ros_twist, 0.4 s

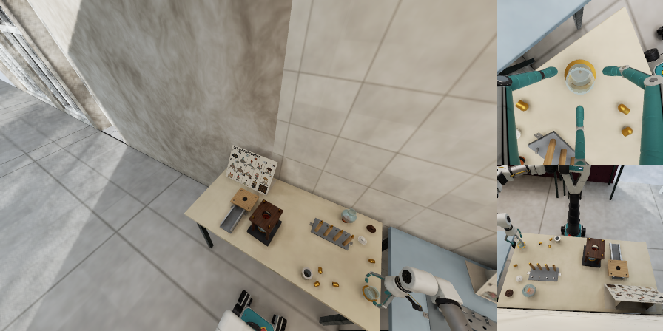R 496 -460 92, 0 0 -100, -45 90 0, 87, tips 0 -50 199, 44 25 199, -43 25 199. Base. Camera 58 29 1149, 61 36 -71, 50 -87 -1

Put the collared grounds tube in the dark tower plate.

twist: {linear: {x: 0.002, y: 0.002, z: -0.047}, angular: {x: 0.00, y: 0.00, z: 0.00}}
gripper: {position: 0.078}
thumb: {thumb_x: 0.000, thumb_y: 0.013, thumb_z: 0.000}
index: {index_x: -0.011, index_y: -0.004, index_z: 0.000}
middle: {middle_x: 0.014, middle_y: -0.005, middle_z: 0.000}
cmd_vel: {linear: {x: 0.000, y: 0.000}, angular: {z: 0.000}}
